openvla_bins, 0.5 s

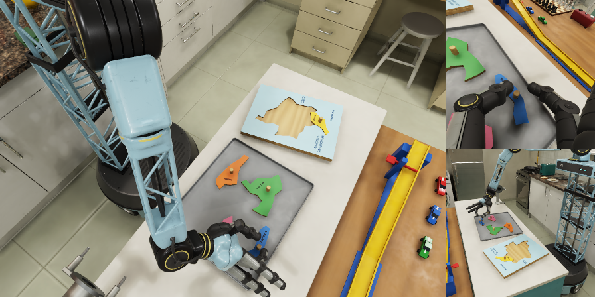R 99 274 804, 79 18 59, 30 72 -63, 24, tips 0 -25 176, 30 125 157, 0 23 178, -30 125 157. Camera 1698, 0 -53 -85

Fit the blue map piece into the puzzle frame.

127 131 132 128 127 127 41 128 128 128 128 128 128 128 128 128 128 128 128
